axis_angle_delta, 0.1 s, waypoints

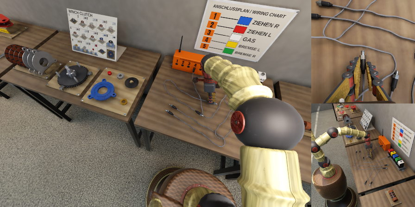R 576 69 56, 0 -35 -94, -100 1 0, 13. Base. Camera 40 219 740, 48 20 -85, 38 -93 0

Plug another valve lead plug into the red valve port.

position: 0.9 -0.2 0.5; rotation: 0.03 0.00 1.00 5.1; gripper: 0.0
base: 0.0 0.1 0.0
